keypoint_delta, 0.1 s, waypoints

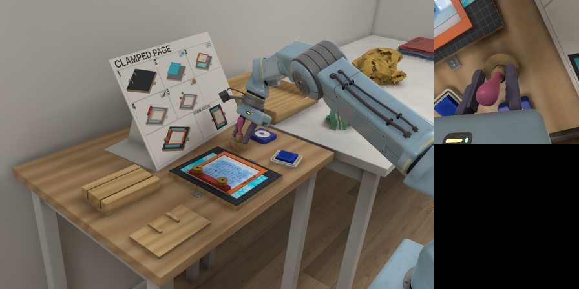R 84 544 1116, -38 89 -26, -58 0 82, 34. Camera 1383, 2 46 89, 100 -5 0

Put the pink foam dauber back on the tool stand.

R500500500502499496497499504
